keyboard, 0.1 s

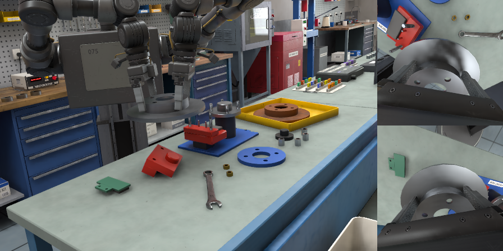R -142 251 1121, 11 99 -2, 20 -1 98, 110. L -36 249 1100, -13 99 3, -18 1 -98, 110. Base. Camera 459, -2 29 96, 100 7 0

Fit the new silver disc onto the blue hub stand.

R> x1 L> x1 B 0 0 0.8
